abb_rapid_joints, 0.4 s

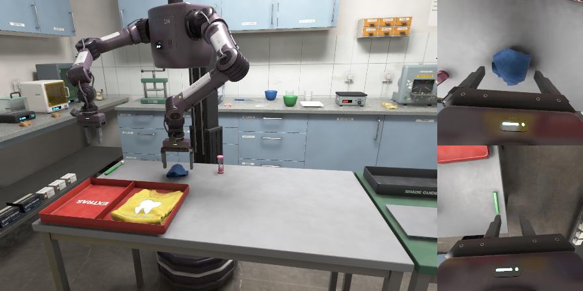R joints 72 30 -101 84 -68 -14 113, 469 -132 152, 0 0 -100, 51 -86 0, 40. L joints 39 52 -95 105 -47 -40 163, 267 192 47, 0 -1 -100, 57 -82 1, 110. Torso joints 931. Base. Camera 975 1063 509, -71 -63 -32, -66 75 -2
T_ROB_R: MoveAbsJ [71.9,30.0,-101.4,84.4,-67.9,-13.6,112.5], vmax, fine, tool0;
T_ROB_R: g_MoveTo 40.0;
T_ROB_L: MoveAbsJ [39.0,51.7,-95.2,105.3,-47.2,-39.6,163.4], vmax, fine, tool0;
T_ROB_L: g_MoveTo 109.7;
Set_torso [930.8];
Set_base [0.0,0.0,0.0];

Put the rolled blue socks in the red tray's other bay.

T_ROB_L: MoveAbsJ [38.3,48.8,-97.6,100.0,-42.7,-38.5,161.3], vmax, fine, tool0;
Set_base [0.0,-0.1,0.0];
